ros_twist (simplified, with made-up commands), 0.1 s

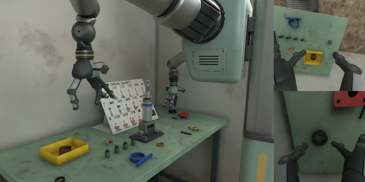R 478 -688 61, 1 0 -100, 3 100 0, 65, tips 0 -42 145, 23 103 129, 0 41 146, -23 103 129. L 414 278 265, -1 0 -100, 9 100 -1, 74, tips 0 47 145, 23 -103 129, 0 -45 147, -23 -100 132. Base. Camera -104 810 423, 51 -85 -16, -86 -51 0

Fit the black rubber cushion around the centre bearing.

right_twist: {linear: {x: 0.005, y: 0.008, z: -0.109}, angular: {x: 0.00, y: 0.00, z: 0.00}}
right_gripper: {position: 0.066}
right_thumb: {thumb_x: 0.000, thumb_y: 0.000, thumb_z: 0.000}
right_index: {index_x: 0.000, index_y: 0.000, index_z: 0.000}
right_middle: {middle_x: 0.000, middle_y: 0.000, middle_z: 0.000}
right_ring: {ring_x: 0.000, ring_y: 0.000, ring_z: 0.000}
left_twist: {linear: {x: 0.000, y: 0.000, z: 0.000}, angular: {x: 0.00, y: 0.00, z: 0.00}}
left_gripper: {position: 0.075}
left_thumb: {thumb_x: 0.000, thumb_y: 0.000, thumb_z: 0.000}
left_index: {index_x: 0.000, index_y: 0.000, index_z: 0.000}
left_middle: {middle_x: 0.000, middle_y: 0.000, middle_z: 0.000}
left_ring: {ring_x: 0.000, ring_y: 0.000, ring_z: 0.000}
cmd_vel: {linear: {x: 0.000, y: 0.000}, angular: {z: 0.00}}
